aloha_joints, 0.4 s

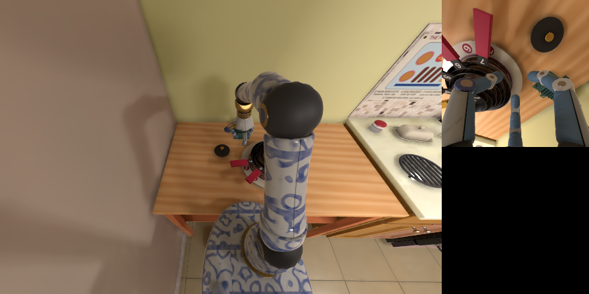R joints -15 22 -8 100 -2 58 4, 510 40 155, 0 -8 -100, 100 6 0, 50, tips 0 -33 147, 29 16 147, -29 16 147. Torso joints 569. Base. Head 0 52. Camera 16 151 707, 62 0 -78, 0 -100 0
[-0.253, 0.389, -0.148, 1.750, -0.032, 1.015, 0.069, 0.35, 0.000, -0.033, 0.147, 0.029, 0.016, 0.147, -0.029, 0.016, 0.147, 0.569, 0.000, 0.000, 0.000, -0.001, 0.902]

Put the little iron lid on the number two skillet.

[-0.274, 0.555, -0.041, 1.666, -0.006, 0.923, -0.092, 0.35, 0.000, -0.033, 0.147, 0.029, 0.016, 0.147, -0.029, 0.016, 0.147, 0.569, 0.000, 0.000, 0.000, -0.001, 0.901]
